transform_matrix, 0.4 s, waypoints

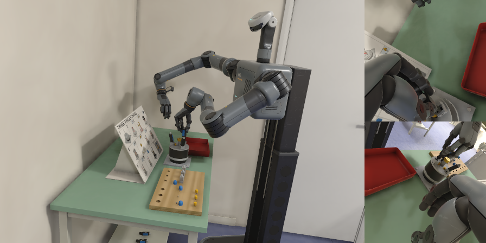R 428 -479 170, -1 0 -100, -18 98 0, 36, tips 17 20 123, 26 73 125, 6 73 124, -13 40 66. L 360 -189 174, -13 15 -98, -63 75 20, 12, tips 17 -31 123, 25 -60 125, 6 -60 125, -14 -43 56. Base. Camera 692 1313 679, -20 -94 -29, -98 18 8
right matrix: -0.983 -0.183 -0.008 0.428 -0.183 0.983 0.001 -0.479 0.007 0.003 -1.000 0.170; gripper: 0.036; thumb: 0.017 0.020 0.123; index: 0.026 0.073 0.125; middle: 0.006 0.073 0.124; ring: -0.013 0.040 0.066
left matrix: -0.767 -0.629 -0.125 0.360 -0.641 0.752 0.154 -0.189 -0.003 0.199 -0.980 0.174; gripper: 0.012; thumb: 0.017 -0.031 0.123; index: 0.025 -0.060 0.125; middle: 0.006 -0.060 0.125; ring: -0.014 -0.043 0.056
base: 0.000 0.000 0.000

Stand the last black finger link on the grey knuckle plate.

right matrix: -0.983 -0.183 -0.008 0.428 -0.183 0.983 0.001 -0.478 0.007 0.003 -1.000 0.170; index: 0.026 0.072 0.125; middle: 0.006 0.072 0.124
left matrix: -0.780 -0.614 -0.123 0.361 -0.626 0.764 0.158 -0.191 -0.003 0.200 -0.980 0.168; gripper: 0.000; thumb: 0.019 -0.050 0.117; index: 0.024 -0.047 0.121; middle: 0.006 -0.052 0.121; ring: -0.013 -0.043 0.056
